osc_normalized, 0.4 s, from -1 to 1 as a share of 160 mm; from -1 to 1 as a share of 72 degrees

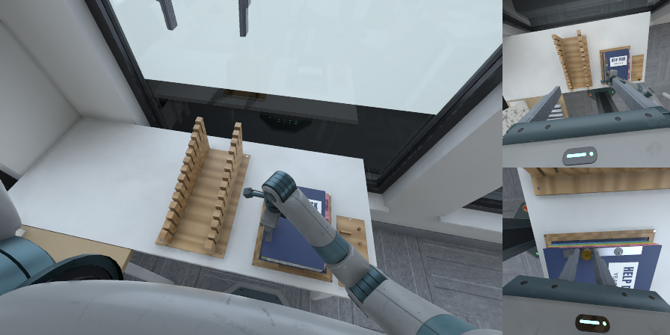R 410 1 81, 0 0 -100, 98 -19 0, 33. L 538 183 656, 0 0 -100, 0 -100 0, 128. Base. Head 12 54. Camera 126 16 819, 57 12 -82, 20 -98 0

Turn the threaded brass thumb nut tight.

[0.006, 0.007, 0.000, -0.001, 0.001, 0.461, 0.48, -0.001, -0.002, 0.001, 0.000, 0.000, 0.000, -1.00, 0.000, 0.000, 0.000, 0.000, 0.000]
